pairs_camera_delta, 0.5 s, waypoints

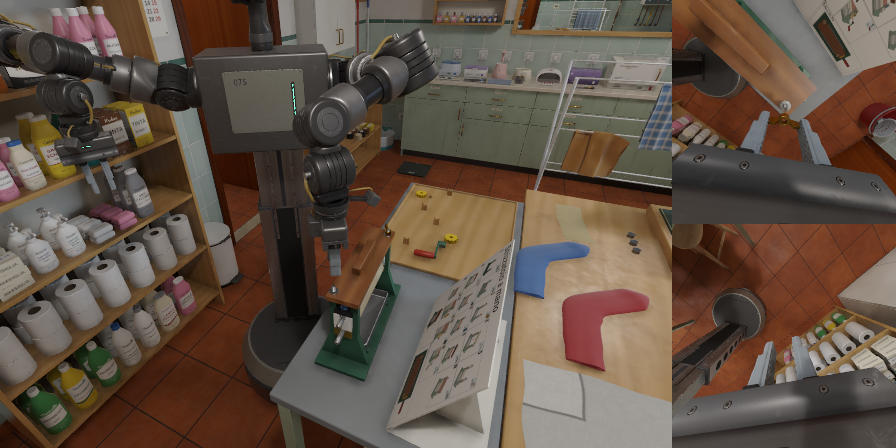R -559 -91 860, 2 83 55, -83 33 -46, 24. L -5 79 739, 3 83 55, 12 54 -83, 41. Base. Camera 1614, -3 -83 -55

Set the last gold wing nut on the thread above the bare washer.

R: position x=+0 y=+0 z=+0 rotation rx=+0.0 ry=+0.1 rz=+0.0 | L: position x=-2 y=+7 z=+3 rotation rx=+0.0 ry=+0.4 rz=+0.3 grip=-10 | base forward=+0 left=+0 turn_left=+0.0
